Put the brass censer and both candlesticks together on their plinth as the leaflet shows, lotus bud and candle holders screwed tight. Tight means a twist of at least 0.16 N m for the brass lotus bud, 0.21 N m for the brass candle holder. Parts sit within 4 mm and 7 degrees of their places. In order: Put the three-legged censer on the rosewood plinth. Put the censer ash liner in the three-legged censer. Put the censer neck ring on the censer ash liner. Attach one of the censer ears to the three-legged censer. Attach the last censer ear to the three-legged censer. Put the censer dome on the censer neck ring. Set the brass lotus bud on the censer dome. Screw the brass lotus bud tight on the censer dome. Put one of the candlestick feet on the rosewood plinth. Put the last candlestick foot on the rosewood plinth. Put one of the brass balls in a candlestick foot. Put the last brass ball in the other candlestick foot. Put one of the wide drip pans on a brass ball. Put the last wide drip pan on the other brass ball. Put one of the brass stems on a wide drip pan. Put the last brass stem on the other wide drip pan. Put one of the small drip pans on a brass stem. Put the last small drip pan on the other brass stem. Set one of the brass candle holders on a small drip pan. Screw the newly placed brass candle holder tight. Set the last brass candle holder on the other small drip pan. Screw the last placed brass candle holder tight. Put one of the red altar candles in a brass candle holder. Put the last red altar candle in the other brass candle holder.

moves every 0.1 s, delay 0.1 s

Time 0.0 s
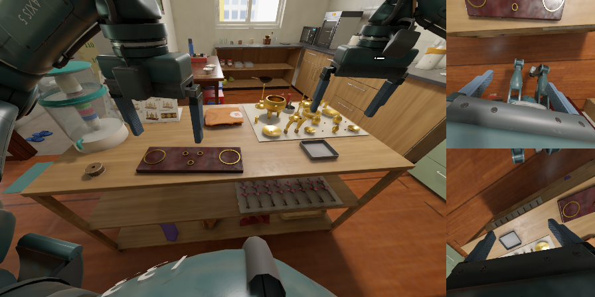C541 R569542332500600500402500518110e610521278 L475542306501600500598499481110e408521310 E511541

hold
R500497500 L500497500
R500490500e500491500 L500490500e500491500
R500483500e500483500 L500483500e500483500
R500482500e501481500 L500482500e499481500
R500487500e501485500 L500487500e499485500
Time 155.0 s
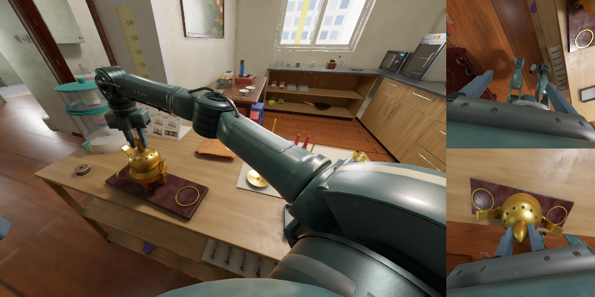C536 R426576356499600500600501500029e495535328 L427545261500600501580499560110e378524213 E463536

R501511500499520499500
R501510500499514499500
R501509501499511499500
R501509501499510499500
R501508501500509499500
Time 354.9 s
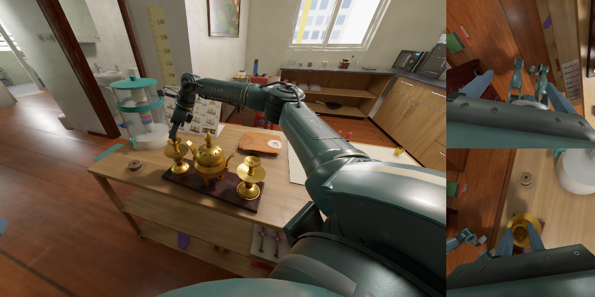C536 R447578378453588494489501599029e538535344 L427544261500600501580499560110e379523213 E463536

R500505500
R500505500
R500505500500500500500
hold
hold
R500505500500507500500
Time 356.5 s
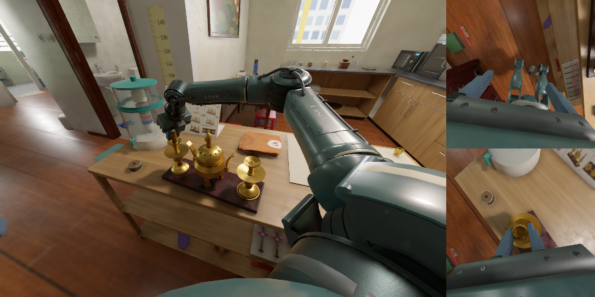C536 R447580380468588535574500567029e538525343 L427544261500600501580499560110e379523213 E463536

R501505499499532500500
R501505499499532500500
R500505499499532500500
R500505499499532500500
R500505498499531500500
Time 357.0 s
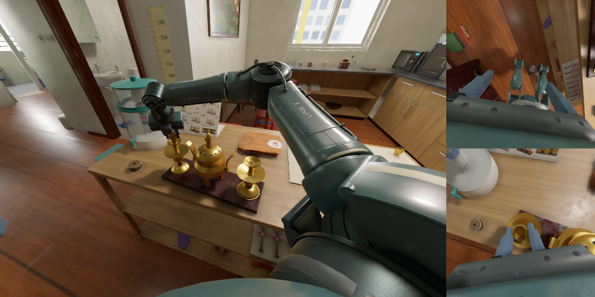C536 R448580380494588547599501511029e525522340 L427544261500600501580499560110e379523213 E463536

R500505498499526500500
R500505499499517500514
R499504499497499501507
R499500501496479501500
R499498501494463501500e531497509
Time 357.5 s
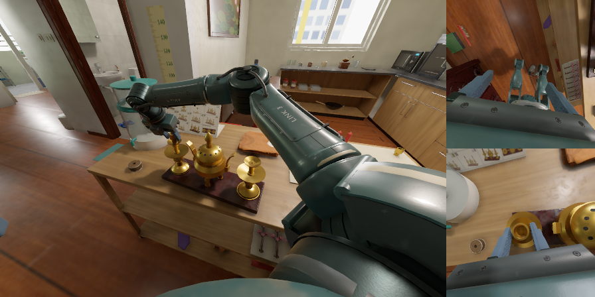C536 R448581379510589544597500478043e516524337 L427544261500600501580499560110e379523213 E463536

R498499499492453500500
R498500499492449498500
R499500499493447497500
R499500499494449496500
R500501498495450494500
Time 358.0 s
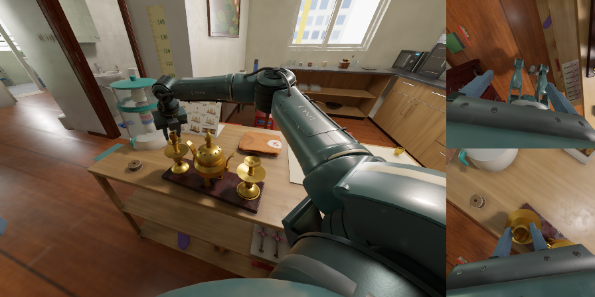C536 R447580379480594526580501560036e531526342 L427544261500600501580499560110e379522213 E463536

R500501498497449493500
R500500499498448493500
R500500499499448492500
R500501498501448492500
R500501498502448493500
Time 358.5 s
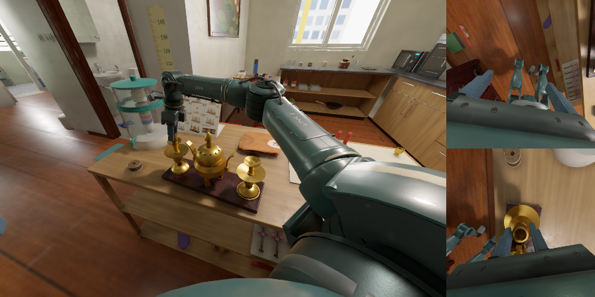C536 R447581378481598498494501600036e523531342 L427544261500600501580499560110e379522213 E463536

R502501500504447493500
R501500501505448494500
R501500500506450495500
R501500500506457497500
R500499501505467498500
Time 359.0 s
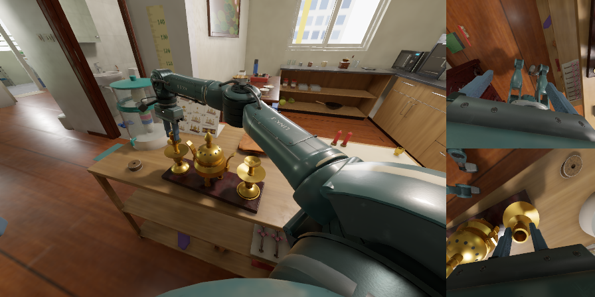C536 R448581378497600495413500550036e511532337 L427544261500600501580499560110e379522213 E463536

R500500501503481499500
hold
hold
R500500500500514500488
R500501500500529500500
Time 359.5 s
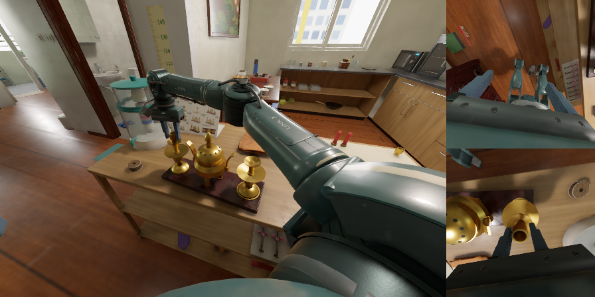C536 R448581378500600500402500520036e511532337 L427544261500600501580499560110e379523213 E463536

R500501500500541500500
R500501500500551500500e499497500
R500501501500555500500
R500502500500557500500
R500502500500557500500
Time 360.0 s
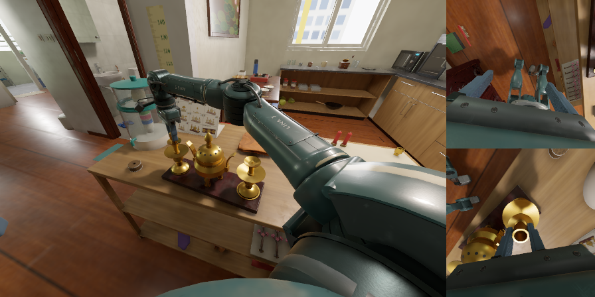C536 R448581378500600500448500585030e511531337 L427544261500600501580499560110e379523213 E463536

R500502500500556500500
R500502500500556500500
R500502500500556500500
R500502500500556500500
R499502500500556500500
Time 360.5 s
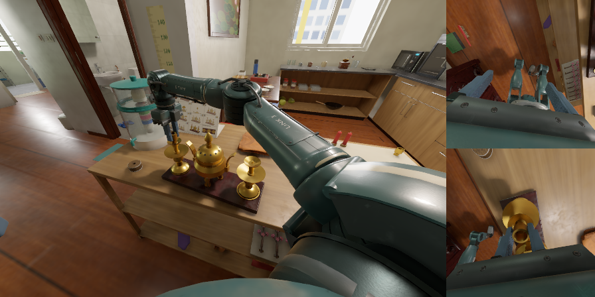C536 R448581378500600500551500586029e511531337 L427544261500600501580499560110e379523213 E463536

R499502500500556500500
R500502500500556500500e500495499
R500501500500556500500
R499501500500557500500
R499501500500557500500
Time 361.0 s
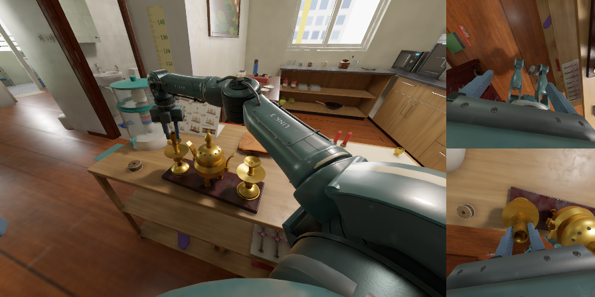C536 R448581378500600500600500496029e511529337 L427544261500600501580499560110e379523213 E463536

R499501500500554500500
R499501500500545500500
R499501500500531500514
R499500500500505500507
R500499500500479500500
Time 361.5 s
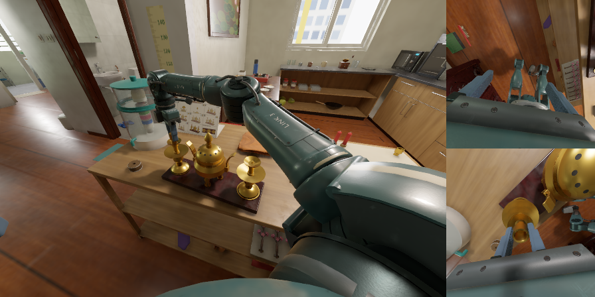C536 R448582378500600499559499419034e510529336 L427544261500600501580499560110e379523213 E463536

R501499500500460500500
R501500500500449500500
R500500500500445501500
R500499500500444500500
R500500500500443500500
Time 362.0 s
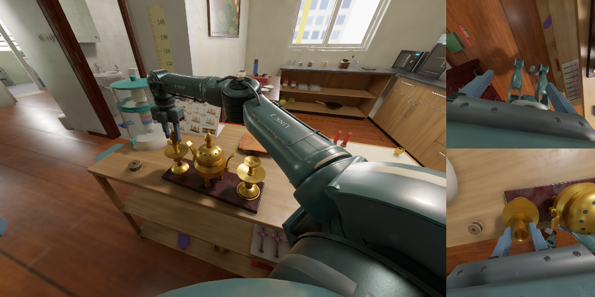C536 R448581378500600499598500480036e511529337 L427544261500600501580499560110e379523213 E463536

R499500500500443500500
R500500500500444500500
R500500500500444500500
R500500500500444500500
R500500500500444500500
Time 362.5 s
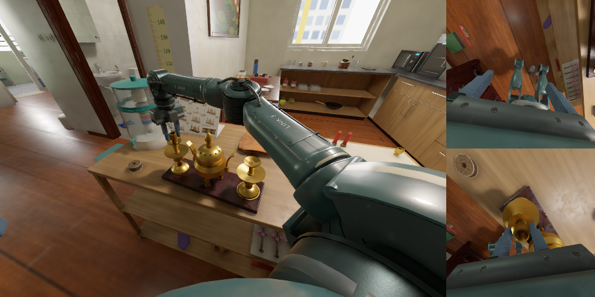C536 R448581378500600500563500578036e511530337 L427544261500600501580499560110e379523213 E463536

R500500500500444500500
R500500500500444500500
R500500500500444500500
R500500500499444500500
R500500500499443500500
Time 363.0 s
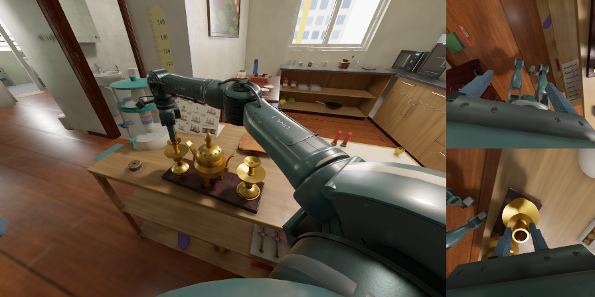C536 R448581378500600500461500592036e511531337 L427544261500600501580499560110e379523213 E463536

R500501500500445500500
R500500500500455500500
R500500500500467500500
R500500500500482500500
R500500500500494500500
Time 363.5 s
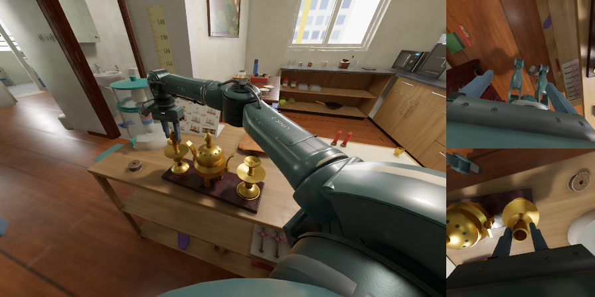C536 R448581378500600499403500525036e511532337 L427544261500600501580499560110e379523213 E463536

hold
hold
R500500500500514500488
R500501500500529500500
R500501500500541500500e501496499
